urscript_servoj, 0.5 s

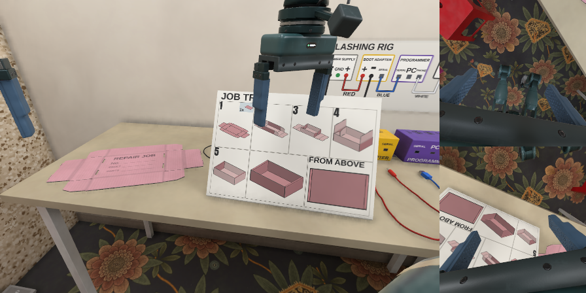R joints -11 135 35 98 136 -99 30, 371 -305 281, 0 0 -100, 0 100 0, 110. L joints 122 26 -84 74 -66 115 -124, 459 133 291, 0 0 -100, 0 -100 0, 110. Torso joints 255. Base. Head -27 27. Camera 111 -41 393, 80 -40 -45, -45 -89 0
servoj([-0.1953, 2.3519, 0.6157, 1.7029, 2.3816, -1.7206, 0.5272]) # right
rq_move(0) # right
servoj([2.1259, 0.4465, -1.4735, 1.2988, -1.1438, 2.0105, -2.1670]) # left
rq_move(0) # left
set_torso([0.255])
set_base([0.000, 0.000, 0.0000])
set_head([-0.4649, 0.4683])

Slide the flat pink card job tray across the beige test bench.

servoj([-0.1950, 2.3525, 0.6157, 1.7031, 2.3819, -1.7215, 0.5275]) # right
servoj([2.1261, 0.4476, -1.4730, 1.3008, -1.1434, 2.0100, -2.1660]) # left
set_base([0.086, 0.076, -0.1917])
